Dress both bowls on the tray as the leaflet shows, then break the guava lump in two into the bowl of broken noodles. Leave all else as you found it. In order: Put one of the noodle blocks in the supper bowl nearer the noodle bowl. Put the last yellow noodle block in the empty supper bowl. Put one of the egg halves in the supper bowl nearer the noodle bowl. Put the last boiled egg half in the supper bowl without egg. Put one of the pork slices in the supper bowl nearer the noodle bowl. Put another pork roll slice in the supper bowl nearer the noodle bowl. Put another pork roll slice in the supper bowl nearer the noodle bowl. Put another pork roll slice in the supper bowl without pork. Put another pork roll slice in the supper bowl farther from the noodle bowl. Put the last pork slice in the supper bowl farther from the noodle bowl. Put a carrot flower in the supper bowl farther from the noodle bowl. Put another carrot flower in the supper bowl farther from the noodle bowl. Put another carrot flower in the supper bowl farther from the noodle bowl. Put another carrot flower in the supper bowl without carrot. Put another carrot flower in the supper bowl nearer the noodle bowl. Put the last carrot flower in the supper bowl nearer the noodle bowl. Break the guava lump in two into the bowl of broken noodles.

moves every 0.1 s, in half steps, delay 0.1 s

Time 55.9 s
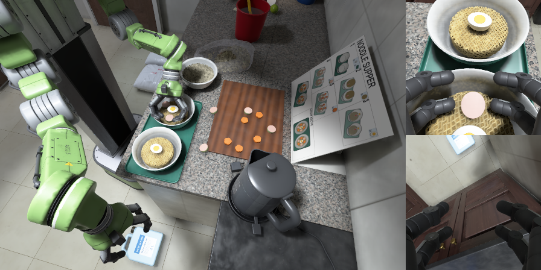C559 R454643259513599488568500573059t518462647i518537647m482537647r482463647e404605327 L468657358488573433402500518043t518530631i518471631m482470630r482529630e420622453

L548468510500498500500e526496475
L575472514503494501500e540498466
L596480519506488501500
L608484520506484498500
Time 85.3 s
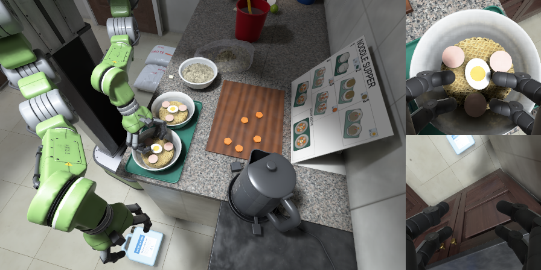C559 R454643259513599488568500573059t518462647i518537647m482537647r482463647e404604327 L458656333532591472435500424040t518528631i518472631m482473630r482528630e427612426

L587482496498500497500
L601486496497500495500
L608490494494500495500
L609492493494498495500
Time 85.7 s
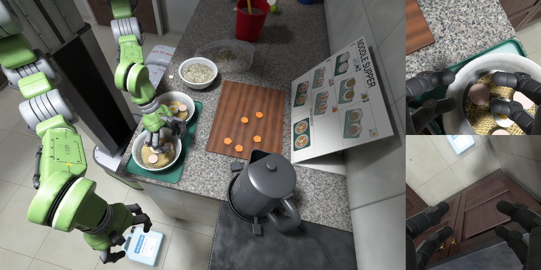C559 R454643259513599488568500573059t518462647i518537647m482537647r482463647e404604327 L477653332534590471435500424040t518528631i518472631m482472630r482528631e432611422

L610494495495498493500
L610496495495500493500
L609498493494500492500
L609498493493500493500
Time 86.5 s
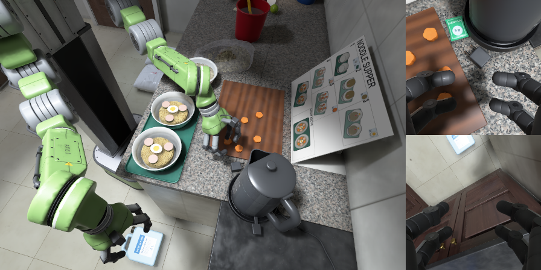C559 R454643259513599488568500573059t518462647i518537647m482537647r482463647e403604327 L524652328540585466435500424040t518528631i518472631m482472630r482528631e451607411

L608504494494500495500
L608510494495500493500
L597518497495500493500
L584524496495500493500
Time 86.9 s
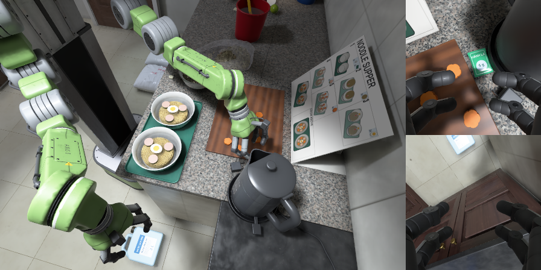C559 R454643259513599488568500573059t518462647i518537647m482537647r482463647e403604327 L547653326543583464435500424040t518528631i518472631m482472630r482528631e465602405

L563528496
L542526498
L523522501
L508516502
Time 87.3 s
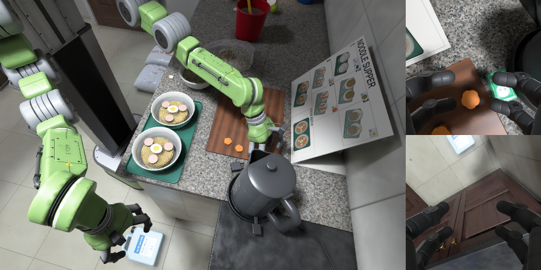C559 R454643259513599488568500573059t518462647i518537647m482537647r482463647e403604327 L559659325544581463435500424040t518528631i518472631m482472630r482528631e475596401

L499510503
L497502502
L497498502497500499500
hold
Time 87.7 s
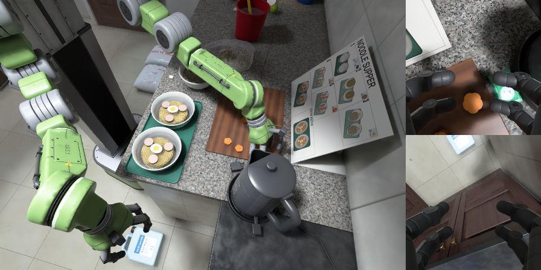C559 R454643259513599488568500573059t518462647i518537647m482537647r482463647e403604327 L560661325545581462435500424040t518528631i518472631m482472630r482528631e476596400

hold
L499514503t500497500i500503500m500502501r500497500
L501528502t500491500i500509500m500508501r500491500
L501528502t500499500i500501500m500501500r500499500
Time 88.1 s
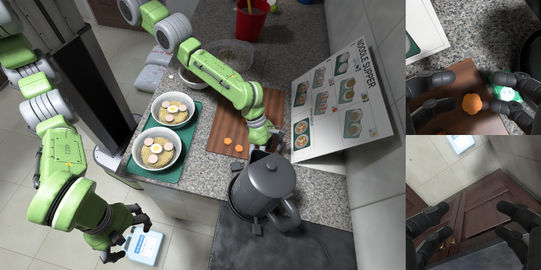C559 R454643259513599488568500573059t518462647i518537647m482537647r482463647e403604327 L560663325545581462435500424038t518527631i518473631m482473631r482527631e476597400

L498518501t500498499i500504498m500504498r500496498
L497510502t500499500i500503500m500504500r500496500
Li500505500m500505500
Lt500497501i500504501r500496501
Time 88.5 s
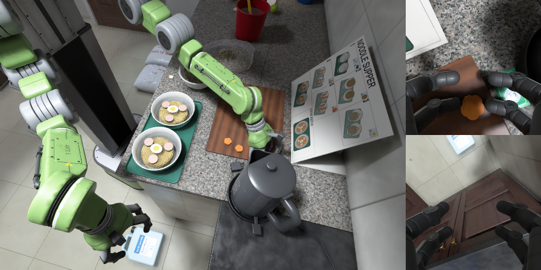C559 R454643259513599488568500573059t518462647i518537647m482537647r482463647e403604327 L561667324545581462435500424028t518523630i518478630m482478630r482521630e477596399

Lt500496500i500504500m500499500r500501500
hold
L498500504t500499500i500501500m500501500r500499500
L496490505t500501499i500503499m500505499r500495499
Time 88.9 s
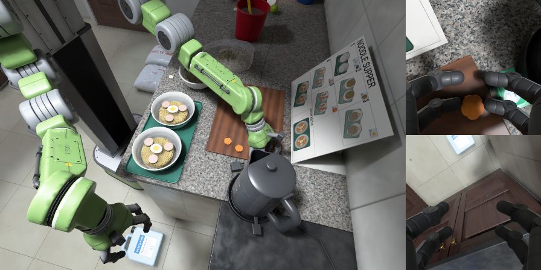C559 R454643259513599488568500573059t518462647i518537647m482537647r482463647e403604327 L560667324545581462435500424020t518519631i518482630m482478630r482521630e478596399

L493480505t500499498i500506497m500508497r500492497
L484462501t500497498i500508496m500510496r500490496
L468452500
L447446500499502498500t500498499
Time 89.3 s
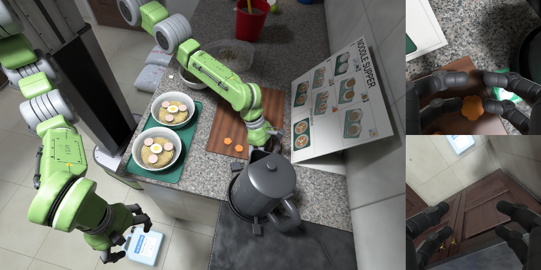C559 R454643259513599489568500573059t518462647i518537647m482537647r482463647e403604327 L558662324545581462435500424013t518517629i518488627m482480630r482519630e476597400

L428448498i500501500
L410456496500504500500
L399466494500504500500i500499501m500508497
L392480494499504498500t500501503i500493504m500503501r500498501
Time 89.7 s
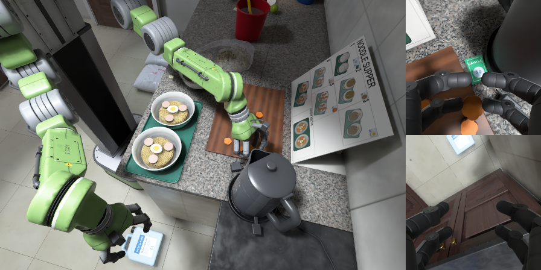C559 R454643259513599489568500573059t518462647i518537647m482537647r482463647e403604327 L542652323545580460434500425010t518516628i518490627m482480630r482519630e465602405

L392488494
L392494494500502500500t500501502m500504501
L391496492500504500500m500505499r500496499
L389500494500504500500m500506498e445524523
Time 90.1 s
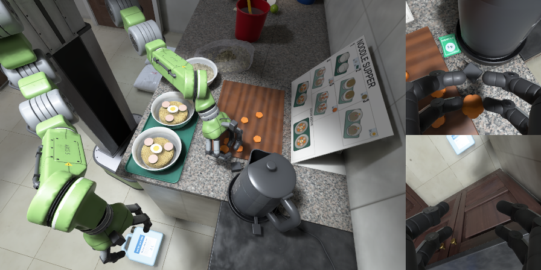C559 R454643259513599489568500573059t518462647i518537647m482537647r482463647e403604327 L520650322545579459432500427017t518517631i518484631m482480632r482520632e451608411

L389500494500504500500r500495498e448522523
L389500494499504498500m500506497r500494498e451516521
L389498494m500507497e456510521
L389502494498502501500r500493497e459510518
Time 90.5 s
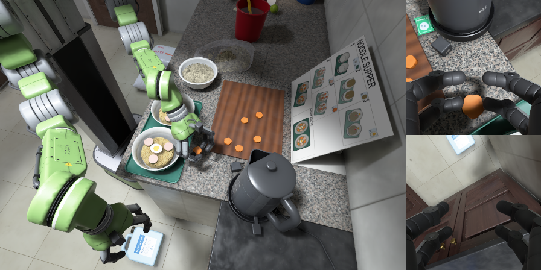C559 R454643259513599489568500573059t518462647i518537647m482537647r482463647e404604327 L497650320545579457430501428018t518517631i518483631m482481632r482520632e439612416

L392506494498504501500m500507497e462512516
L402512495m500507496r500492497
L418518498500502500500m500508496r500492497
L450526498m500508496
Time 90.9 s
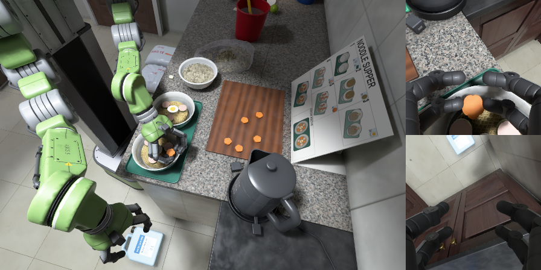C559 R454643259513599489568500573059t518462647i518537647m482537647r482463647e404604327 L476652318544578456429500430018t518517631i518483631m482481632r482520632e431615420

L478534500m500508496r500491496
L496530501
L499518503m500509496
L499508503r500490496
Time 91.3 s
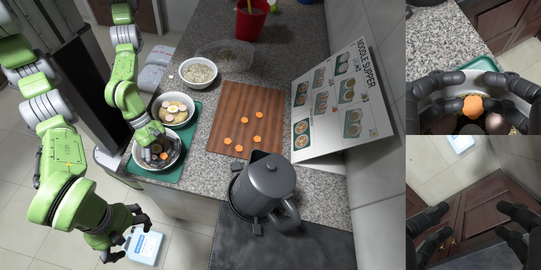C559 R454643259513599488568500573059t518462647i518537647m482537647r482463647e404604327 L471658318544578456429500430018t518517631i518483631m482481631r482519631e429617421

hold
Lm500509495r500490495
Lm500510495r500489495
Lt500503500i500496500m500507496r500493496
L499498503t500509500i500491500m500500496r500499496
L499496503t500510500i500489500m500497497r500503497
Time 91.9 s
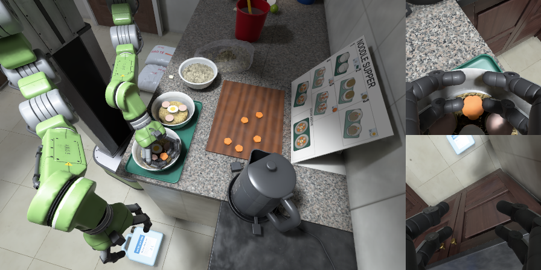C559 R454643259513599488568500573059t518462647i518537647m482537647r482463647e404604327 L471659318544578456429500430019t518518631i518483631m482481631r482519631e429617421

L499494503i500492500m500495497r500504497
L501490502m500495499r500505499
L504480502m500495501r500505501
L511470505m500496503r500505503
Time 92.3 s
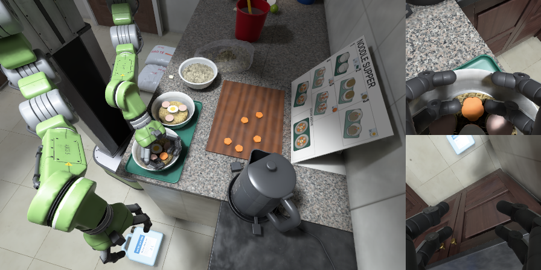C559 R454643259513599488568500573059t518462647i518537647m482537647r482463647e404604327 L471658318544578456429500430039t518527631i518473631m482477627r482523628e429617421

L533466509500504500500m500497503
L560470513500510500500
L585476517501518502500
L598482520501528502500
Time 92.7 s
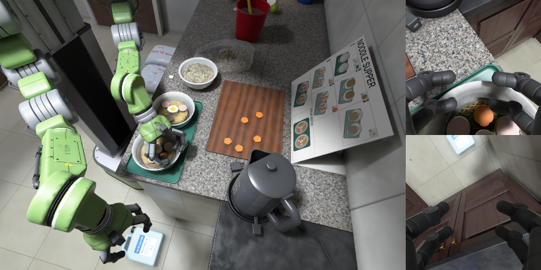C559 R454643259513599489568500573059t518462647i518537647m482537647r482463647e404604327 L478652319542578454426500432040t518528631i518472631m482473630r482527630e431615422

L604486521501532502500
L605492523503532501500
L605496523502532499500
L605500523502532499500
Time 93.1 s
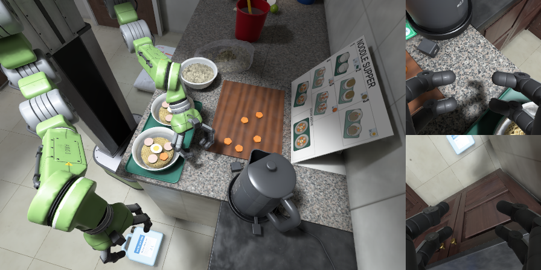C559 R454643259513599488568500573059t518462647i518537647m482537647r482463647e404604327 L499649323530580448414500449040t518528631i518472631m482472631r482527630e441613421

L605508523500532500500
L602516522501532502500
L592526522503530501500
L578530519502524499500
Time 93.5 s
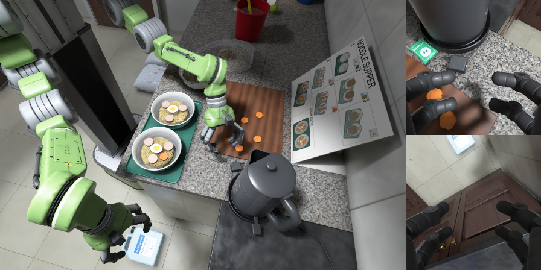C559 R454643259513599488568500573059t518462647i518537647m482537647r482463647e403604327 L521651326517580443404500471040t518528631i518472631m482472631r482527630e456609417

L556534515501516497500
L536534510
L517528508500502500500
L505518504
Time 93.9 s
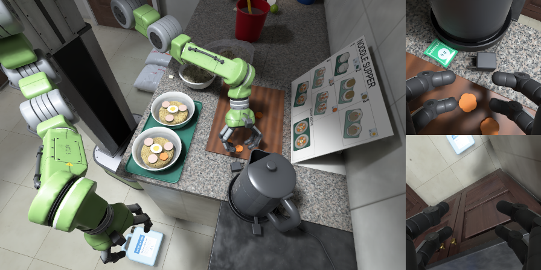C559 R454643259513599488568500573059t518462647i518537647m482537647r482463647e403604327 L534659329510581442401500483040t518528631i518472631m482472631r482527630e467606414

L499508503
hold
hold
L499514503t500496500i500503500m500503500r500497500
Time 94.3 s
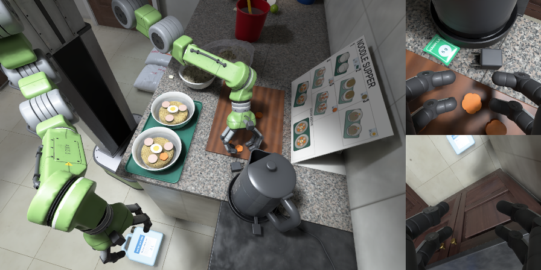C559 R454643259513599488568500573059t518462647i518537647m482537647r482463647e403604327 L535661329509581442401500484040t518528631i518472631m482472631r482527630e468607414

L499530506t500494500i500509500m500508500r500492500
L499530506i500511500m500510500r500490500
L499520503i500505500m500505500r500495500
L499510503i500504500m500505500r500496500
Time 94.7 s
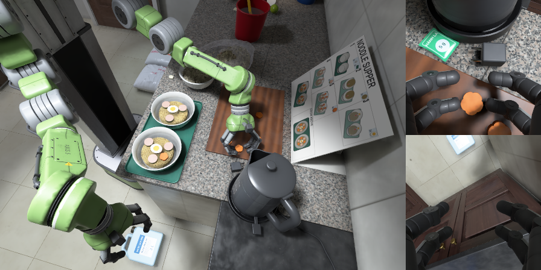C559 R454643259513599488568500573059t518462647i518537647m482537647r482463647e403604327 L535666330509581442401500484028t518523631i518479631m482478631r482521631e469608414

Lt500499500m500499500r500501500
Lt500497500r500500501
Lt500496500r500500499
Lt500499499i500503498m500504499r500496499
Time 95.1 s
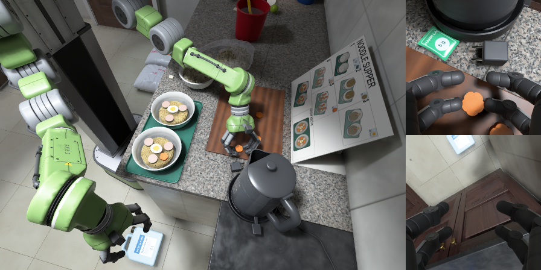C559 R454643259513599488568500573059t518462647i518537647m482537647r482463647e403604327 L535667330510581442401500484022t518521631i518482631m482479631r482521631e469608414

L497502502t500499498i500506497m500508497r500493497
L495494503t500497497i500509495m500511496r500490496
L493482505t500497498i500507497
L485464503
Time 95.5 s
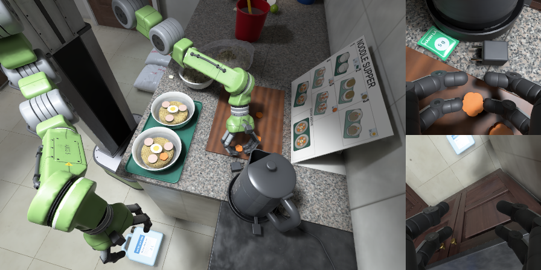C559 R454643259513599488568500573059t518462647i518537647m482537647r482463647e403604327 L535667330510581442401500484015t518518629i518487628m482480630r482520630e468608414

L472452502502502499500i500501500
L450450505506508501500
L431452506508512502500i500499501m500507497r500492497
L414460505511514502500t500501503i500492504m500502501r500497501
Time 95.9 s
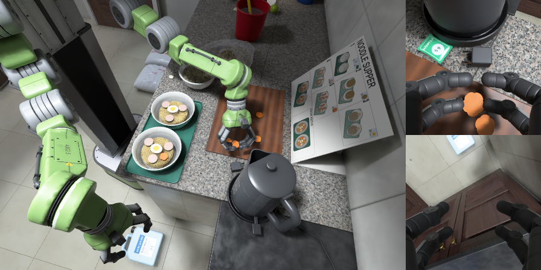C559 R454643259513599489568500573059t518462647i518537647m482537647r482463647e403604327 L529658330509582443401500486009t518516628i518491627m482481630r482520630e464608415

L404468505511516502500r500496501
L398478507511516502500
L396488508511516502500m500504499r500495499e453508513
L394494507511516502500r500494498e456510511
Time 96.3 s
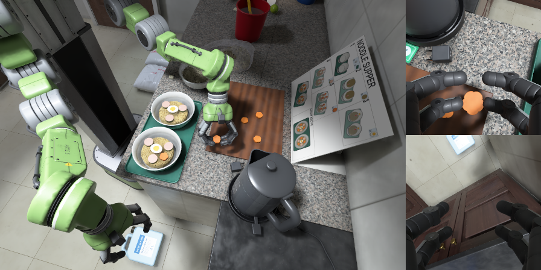C559 R454643259513599489568500573059t518462647i518537647m482537647r482463647e403604327 L510652331503586449400501496016t518517631i518484630m482480632r482520632e454607418

L394500507511518502500m500505498
L395500506511518502500m500506498r500494497
L395502509513516501500r500493497
L395504509512516499500m500507497
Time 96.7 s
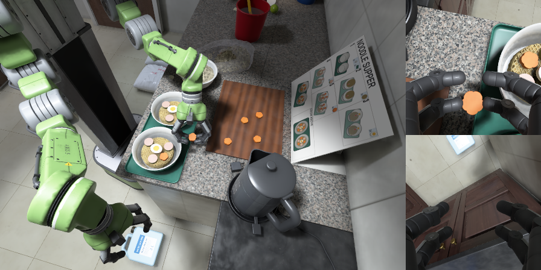C559 R454643259513599489568500573059t518462647i518537647m482537647r482463647e403604327 L488651333497589455400501507017t518517631i518484630m482480632r482520632e444609422

L396508508510516500500r500493497
L405512507508512502500m500508497r500492496
L421518505m500508497
L453530506m500509496
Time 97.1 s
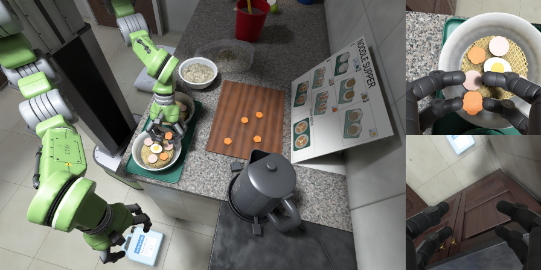C559 R454643259513599489568500573059t518462647i518537647m482537647r482463647e404604327 L468653334494592462401501517017t518517631i518483630m482480632r482519632e436610425

L481536504501502502500r500491496
L497530502m500509496r500491495
L498518501m500510496
hold
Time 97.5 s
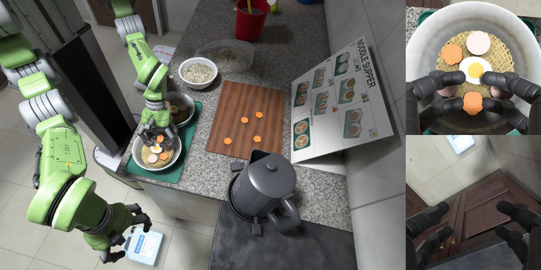C559 R454643259513599488568500573059t518462647i518537647m482537647r482463647e404604327 L462659334493593464402500518017t518517631i518483630m482481631r482519632e434612427

Lr500491495
Lm500511495r500490495
hold
Lt500503500i500496500m500508495r500493496
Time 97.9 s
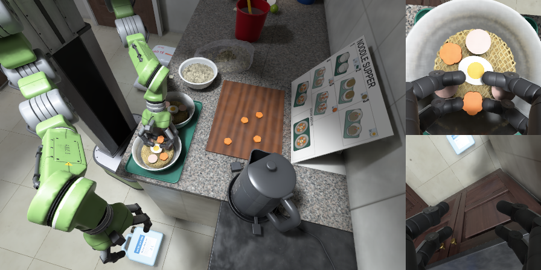C559 R454643259513599488568500573059t518462647i518537647m482537647r482463647e404604327 L461660334493593463402500518017t518517631i518483630m482481631r482519631e434612427

L499498503t500509500i500491500m500502496r500500496
L499496503t500511500i500489500m500498496r500503496
L499494503m500496498r500504497
L499490503m500495499r500504499
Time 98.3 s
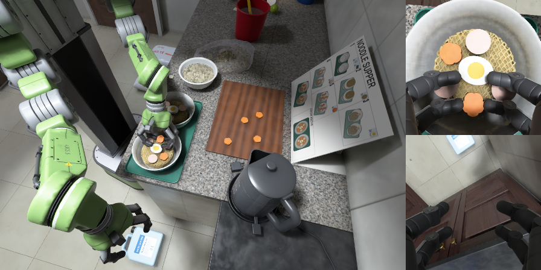C559 R454643259513599488568500573059t518462647i518537647m482537647r482463647e404604327 L461660334493593463402500518032t518524631i518477631m482480629r482521629e434612427

L502482503m500495501r500505501
L509472503m500495502r500505502
L531468503497504499500m500496503r500504503
L554468504496508501500r500502502
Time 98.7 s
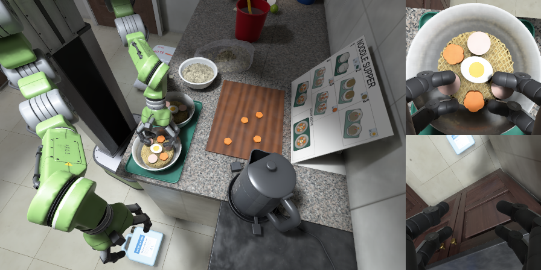C559 R454643259513599488568500573059t518462647i518537647m482537647r482463647e404604327 L462657335493593463402500518040t518528631i518472631m482475628r482526628e434611427

L578474507494516502500
L592480507489524502500
L598486508488528503500
L599490510486528505500
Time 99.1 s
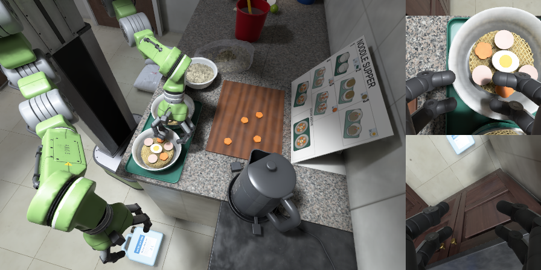C559 R454643259513599488568500573059t518462647i518537647m482537647r482463647e404604327 L477651335488591460404500529040t518528631i518472631m482473631r482528630e442608423

L599494510486528505500
Re502498499 L597500511489528505500e582484471
L597508511489528505500
L596516509487526506500
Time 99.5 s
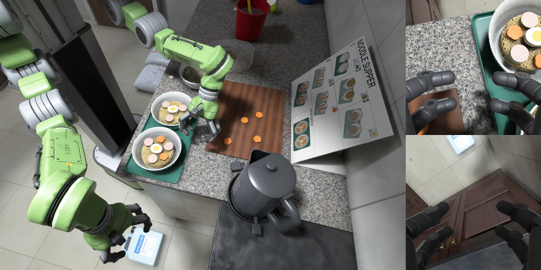C559 R454643259513599488568500573059t518462647i518537647m482537647r482463647e403604327 L497650336475586456412499548040t518528631i518472631m482472631r482528630e457605417

L588522508489522505500
L575528507491518504500
L553532507494512502500
L533532506
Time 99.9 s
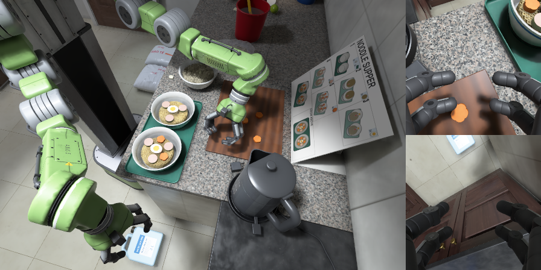C559 R454643259513599488568500573059t518462647i518537647m482537647r482463647e403604327 L516655338463581455422499563040t518528631i518472631m482472631r482528630e476598411

L515528504
L504518502
L498508501
L498502501
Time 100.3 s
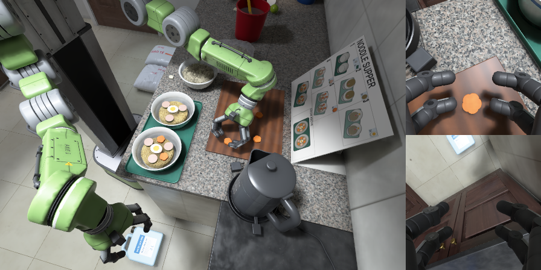C559 R454643259513599488568500573059t518462647i518537647m482537647r482463647e403604327 L521661338461581455424500565040t518528631i518472631m482472631r482528630e482597410

hold
hold
L497514499t500496500i500503500m500503500r500498500
L494528499t500490500i500508500m500509500r500492500
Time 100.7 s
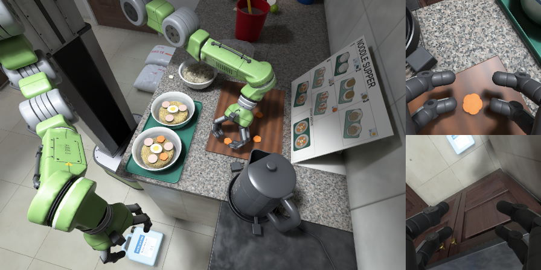C559 R454643259513599488568500573059t518462647i518537647m482537647r482463647e403604327 L521662338462581455424500565040t518528631i518472631m482472631r482528630e482597410

L496530501t500498500i500501500m500501500r500499500
L498520501t500498499i500504498m500504498r500496499
Lt500500499i500504500m500503500r500497500
L498502504t500498500m500505500r500496500
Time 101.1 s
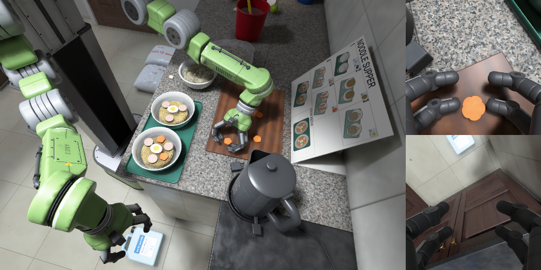C559 R454643259513599488568500573059t518462647i518537647m482537647r482463647e403604327 L520667337462581455424500565031t518523630i518477630m482477630r482524630e482598409

L498502504t500497501i500504501m500504501r500496501
Lt500496500i500504500m500504500r500496500
Lm500500501r500500501
L496502505t500501500i500501500m500501500r500499500
